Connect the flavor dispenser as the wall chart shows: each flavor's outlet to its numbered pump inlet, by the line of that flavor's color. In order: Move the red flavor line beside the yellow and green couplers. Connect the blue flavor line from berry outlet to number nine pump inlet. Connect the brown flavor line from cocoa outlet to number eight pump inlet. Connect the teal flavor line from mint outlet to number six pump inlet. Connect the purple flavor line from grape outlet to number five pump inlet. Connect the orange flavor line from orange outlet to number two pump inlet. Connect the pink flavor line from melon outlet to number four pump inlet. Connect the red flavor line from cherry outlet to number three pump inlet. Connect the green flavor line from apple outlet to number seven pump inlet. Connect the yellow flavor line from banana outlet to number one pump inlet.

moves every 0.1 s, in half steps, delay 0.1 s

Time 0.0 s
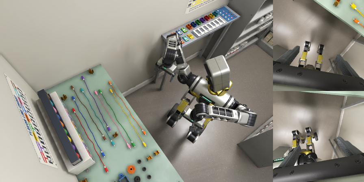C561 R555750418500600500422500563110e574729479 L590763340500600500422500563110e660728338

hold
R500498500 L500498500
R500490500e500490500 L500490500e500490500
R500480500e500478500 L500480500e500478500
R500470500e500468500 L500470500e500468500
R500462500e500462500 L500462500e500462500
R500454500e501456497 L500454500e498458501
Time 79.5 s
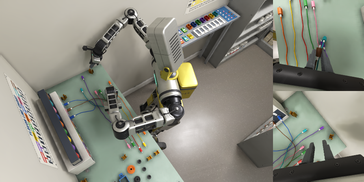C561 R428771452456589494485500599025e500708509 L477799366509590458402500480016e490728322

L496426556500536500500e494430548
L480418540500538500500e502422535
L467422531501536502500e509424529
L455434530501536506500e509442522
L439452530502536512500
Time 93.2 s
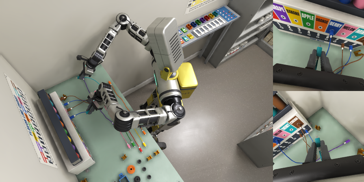C561 R416765421439576478481513597014e486706493 L435775362448576462441501581014e493705324

R474496480495474498500 L465572480
R478498484496480500500 L469574480
R485496490498486501500 L470570482
L468562485
L465550494
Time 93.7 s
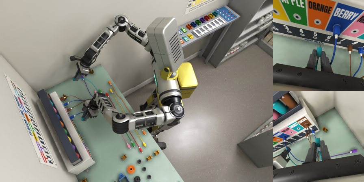C561 R409764416446575462461517590014e484708491 L424795357446576464445500583014e490717325

L467532506
L467520515
L468512517
L475508513
L488504507
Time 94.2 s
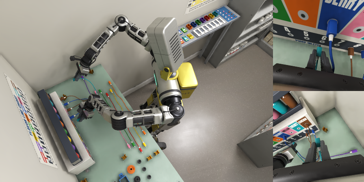C561 R409764416446575462461517590014e484708491 L415803359446576464445500583014e487726332

hold
hold
hold
hold
L504502503503500494500
L505502506507500487500
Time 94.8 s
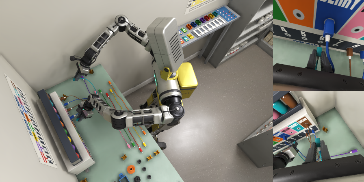C561 R409764416446575462461517590014e484708491 L414803359446577465445500583014e487727333

L508502507509500486500
L507502505510500488500
hold
hold
hold
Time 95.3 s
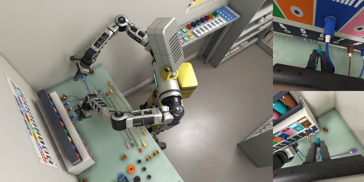C561 R409764416446575462461517590014e484708491 L415803361454583470445499583014e487727332

L497502499496498505500
L494504497493498508500
L487504493492498506500
L483500489
L483498489
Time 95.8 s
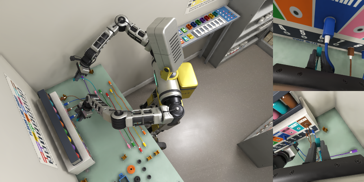C561 R409764416446575462461517590014e485708491 L414804360451580466444501583014e487728333

L483500489
L484500490501502502500
L486500491
L488496490
hold
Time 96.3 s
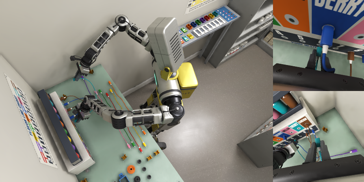C561 R409764417446575462461517590014e485708491 L411804358451580466444501583014e487729334

hold
hold
L496496500
L503496505
L510496511
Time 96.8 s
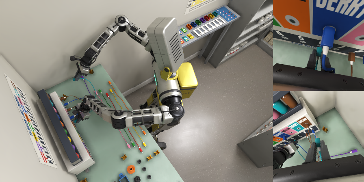C561 R409764416446575462461517590014e485708491 L410804357451580466444501583014e487729334

L516496514
L520498512
L519500510
L511500508
hold
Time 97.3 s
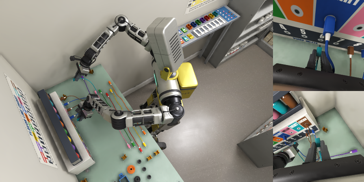C561 R409764416446575462461517590014e484708491 L415804360450580466444500583014e487727333

hold
hold
L492502493499500503500
L484504486496500505500
L481502485497500504500
L482500487
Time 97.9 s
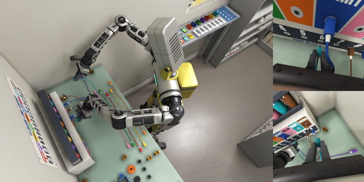C561 R409764416446575462461517590014e485708491 L413804359449578465444501583014e487728333

L482500487
L483500489
L480500488
L478500484499500503500
L479498486
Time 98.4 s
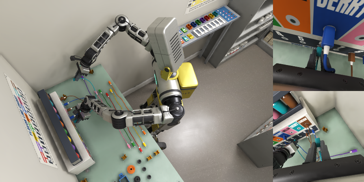C561 R409764417446575462461517590014e485708491 L410804357449579465444501583014e487730334

hold
L485498490
hold
L486498491
L490498494
L495500496
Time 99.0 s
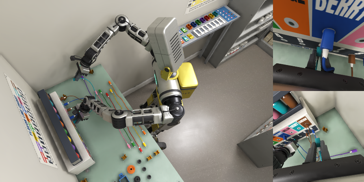C561 R409764417446575462461517590014e485708491 L409805356449578464444501583014e487730335

L499500498
L503500501
L504500503
hold
hold
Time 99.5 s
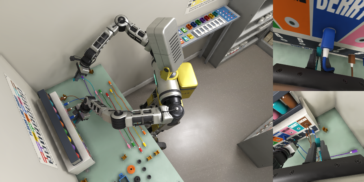C561 R409764416446576462461517590014e484708491 L409805356447577464444500583014e487730334

L504500503502500499511
hold
hold
hold
L507492501
L520476503
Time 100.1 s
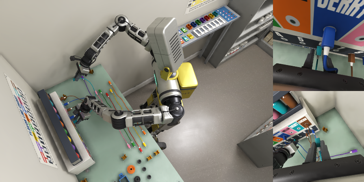C561 R409764416446575462461517590014e485708491 L410805357448578465444500583025e487730334

L537458510e505452479
L555442519
R501502488501498502500 L567434524
R502508465504494503500 L572430525
R504516439509488504500 L575434515501496497500
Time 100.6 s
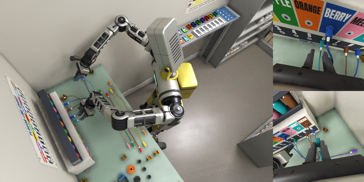C561 R409764416446575462460517590014e484708490 L421793360447577465444500583025e489717328

R505520418513484507500e470492434 L580438497502490495500
R503524410514484509500 L583448472504482491500
R499528412514486509500 L579464445506476490500
R491534423510488506500 L576474429508472489500
R480540436507490505500 L574478422510470488500
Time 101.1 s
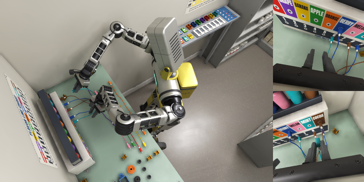C561 R410769397447576463449506586014e477708473 L440778358454580463437500578025e495704318

R469542453 L574478422511470490500
R464542465 L575478424511470490500
R464536474 L568480432509472491500
R466524479 L554484447508478494500
R475510486 L533490464504486495500
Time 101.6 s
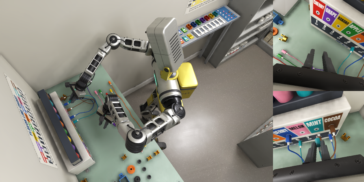C561 R402781383447576464444500583014e472718458 L461772337472588461418500557025e508701298

L515496485503494496500
R498502501 L503500496
hold
hold
hold
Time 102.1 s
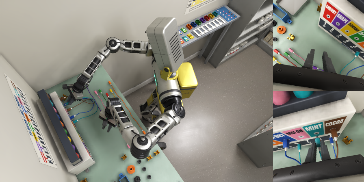C561 R399783381446576464444501583014e472720454 L466770332477589461415500552025e513701293

R501498502505500493500
R501498502510500485500
R503498501511500483500
R503500501510500485500
R503500501507500492500
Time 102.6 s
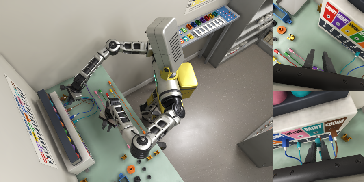C561 R399782381454583469445500583014e472721451 L466771332477589461415500552025e513701293

hold
hold
hold
R490498494
R483498489501500497500
R482498487
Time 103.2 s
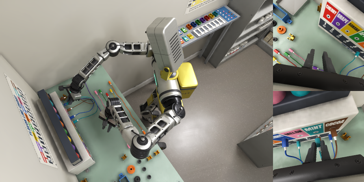C561 R399782381456585471445500583014e472722448 L466770332477589461415500552025e513701293

R483500489
R481498490
R480500488
R481500490
hold
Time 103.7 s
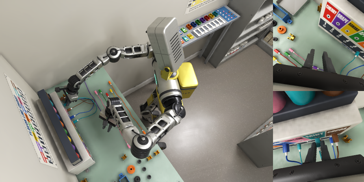C561 R395782379459587472444500583014e473726439 L466770332477589461415500552025e513701293

hold
hold
R493498495
R496498497
R500498500
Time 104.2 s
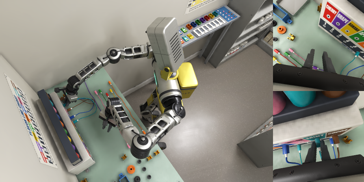C561 R395782378458586472445500583014e473726438 L466770332477589461415500552025e513701293

R503498501
hold
R503498501
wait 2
R503498501500498500511
hold
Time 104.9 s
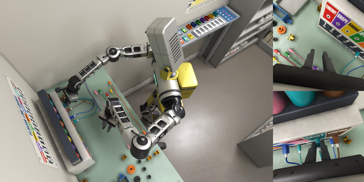C561 R395782378457586471445500583014e473725441 L466771332477589461414500552025e513701293

hold
hold
R505492504 L502504504500494500500
R515472510 L503508510500484500500
R528456524500502500500 L504514516500476500500
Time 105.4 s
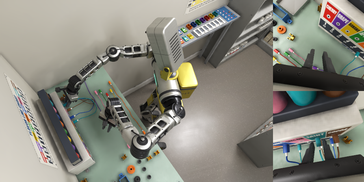C561 R396782379457586471444500583025e473724442 L466771332478589461414500550025e512701294

R545448538500504500500 L505520522500468500500e470498534
R548458549498512501500 L506522524500464500500
R535482558498526501500e511448560 L507522526500462500500
R517506559498534501500 L507524526502462499500
R506516555499536503500 L504524525503462501500
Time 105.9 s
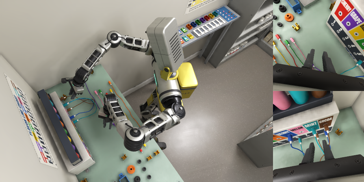C561 R405771388454585473450500586025e474710459 L467775337488589456404500527025e504702302

R501520554499538503500 L504522525501462502500
R501520554499538503500 L506520524500464500500
R501520554499536503500 L506522524502464499500
R503520553499536503500 L507524526502462499500
R500520552501538502500 L507524526501462502500
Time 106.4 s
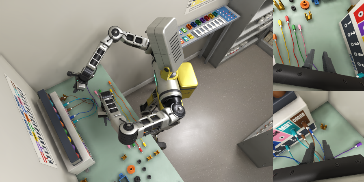C561 R406776404445583491485501599025e475706464 L469782345506590456401500488025e498706310

R500520552502538504500 L506522524501462502500
R502522551502536504500e497514508 L506522524500462500500
R503520553500536504500e497518511 L506524524500464500500
R501520554499538503500e497516508 L507524526503464501500
R500520552501538502500 L506526524503462501500
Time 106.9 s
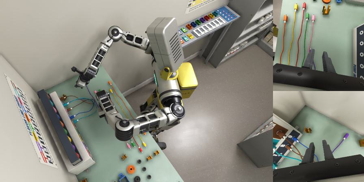C561 R407782418443581511520500598025e475708467 L470788351520590461411500454025e494712315

R502520551502536504500 L505534522500462500500
R502520551502536504500 L505544522500464500500
R501520554502536504500e496524505 L505548518501468502500
R503520553504536503500e495532507 L504544512501474502500
R503524553503536501500 L501532506500482500500
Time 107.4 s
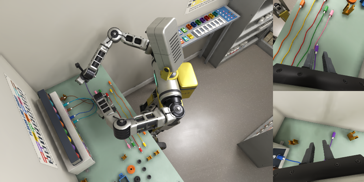C561 R407787432448579531552501586025e474713468 L472798357531590471432500427025e491720319

R501526549501536502500 L500516504
R502534546502538504500
R505542545504536503500
R506546537504532503500
R505540527503526501500
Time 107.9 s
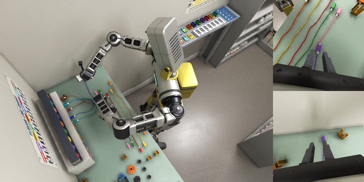C561 R408796446460578549578500563025e473721466 L472803358534590473438500422025e491722319

R504528516501516502500
R501512506500506500500
hold
R500498500500500500500
hold
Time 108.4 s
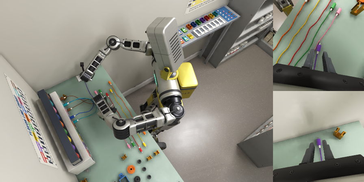C561 R408802450467577555585500552025e472726464 L472802358534590473438500422025e491722319

R500500500
R496512502 L503510496
R491530505500502500500 L506528490501504502500
R489544508500504500500 L511540487
R490548507500504500500 L510544488501504502500
R493544508 L507542492
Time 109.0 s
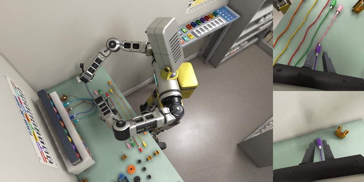C561 R407806451467577555586500551025e472730462 L473806357533591473436500423025e491725318

R496538505e503534494 L504534495
R497526504e502530499 L504524498
hold
hold
hold
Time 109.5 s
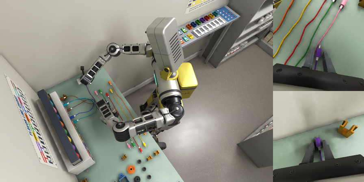C561 R406816452468577556587500550025e473737460 L475815355532591473435500424025e491729318

R500500500500500500475 L500500500500500500475
hold
hold
hold
hold
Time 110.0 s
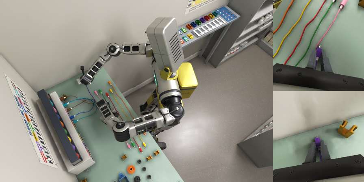C561 R406815452468577556587500550014e473737460 L475815355532591473435500424014e491729318

hold
R502480499 L500480500e498482501
R504456498 L502456504
R508430503 L506430508
R518418509 L514418513
R529414516500496500500 L519414519499504498500
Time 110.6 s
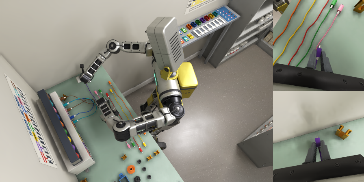C561 R407807452468577555587500550014e473731463 L475807356532591473435500424014e491723317

R541422522502492499500 L527420522499510498500
R549434529502484499500 L532434526499518498500
R551446528500476500500 L530448527500526500500
R536450517500472500500 L517448520500532500500
R517446502502470499500 L502444512500534500500
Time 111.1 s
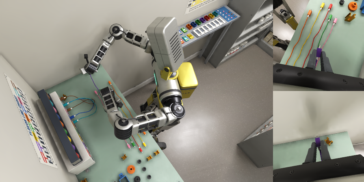C561 R416789457462576552581500558014e478715482 L481788362529591470428500431014e493712317

R502450486501468497500 L485450506499534498500
R493460474499468498500 L474458502499534498500
R493466470500470500500 L469464501500534500500
R494466467500470500500 L469466496500536500500
R497468461498468501500 L470472491500536500500e508480503
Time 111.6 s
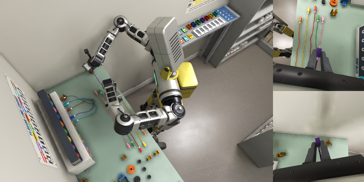C561 R419776455449577539561500579014e484708490 L479775364518591462410500457014e493705320

R502470452498468501500 L470476486500536500500
R506476443498468501500 L474482480500536500500
R511480431496468502500 L477486474500536500500
R518488418495468503500 L480494466500536500500
R523492411494470501500 L480500463500536500500
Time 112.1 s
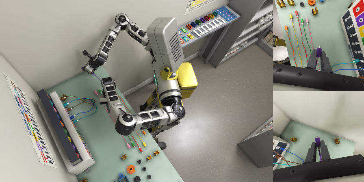C561 R420768440439577520533502594014e485705490 L471769360503591458400500493014e496701318

R526496407494470501500e487490471 L480502458500536500500
R526496407494470501500 L480504458500536500500
R526496407494470501500 L482504457500534500500
R526498407493470499500 L482504457500534500500
R526496407493470499500 L482502457500536500500
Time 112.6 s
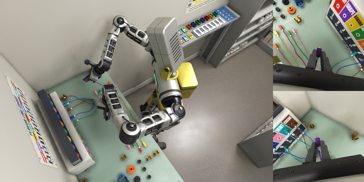C561 R427766415435576498505508600014e482703483 L466769349489591460403500526014e501702308

R526494407493470499500 L482502457500536500500
R526494407493470499500 L482502457500536500500
R525494406493470499500e488498456 L480504458500536500500
R524496408495470498500 L480504458500536500500
R524494413495472498500 L481504456500536500500
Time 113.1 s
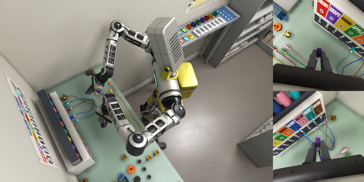C561 R433765390440576475478514597014e478704472 L461770337477591466418500557014e509704296

R522496430495476498500 L479506455500536500500
R514498450496484500500 L476510454500534500500
R507498474497492499500 L467522454500530500500
L461534455500524500500e516518483
L457540461
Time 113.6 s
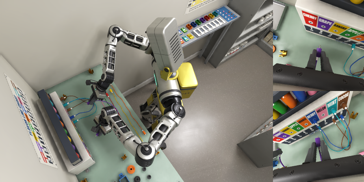C561 R438764373446575462461517590014e476705464 L454773325467591475440500580014e518709285

L458542468500504500500
L462532475
L469520480
L484508490
hold
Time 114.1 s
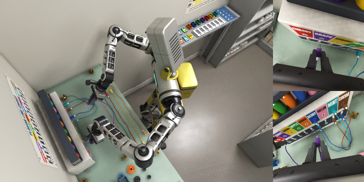C561 R438764373446575462461518590014e476705464 L444782317466591477444500583014e516713286

L500498500
hold
hold
L493498495
L484498490501500502500
L482498491
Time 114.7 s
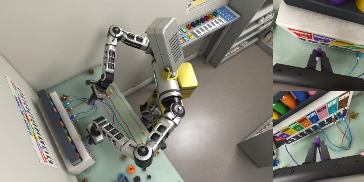C561 R438764373446575462461518590014e476705464 L442782316466591477444500583014e516713286

L485500492
L486500491
L485500490
L483500489
L482500487
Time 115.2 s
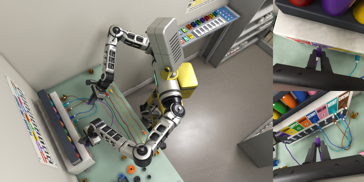C561 R438764374446575462461518590014e476705464 L439782314466591477444500583014e515714287

L483500489
hold
hold
hold
hold
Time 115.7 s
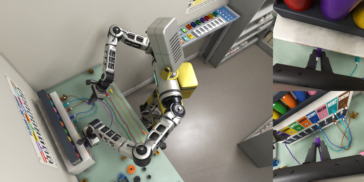C561 R438764374446575462461518590014e476705464 L438782313467592478444500583014e514714287

L494498497
L496498497
L500498500
L501498502
hold
hold
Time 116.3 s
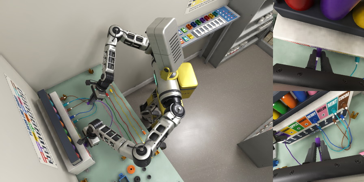C561 R438764373446575462461518590014e476705464 L438782313465591477444500583014e515714287

L501498502500500500511
hold
hold
hold
R501508488504496503500 L505492502
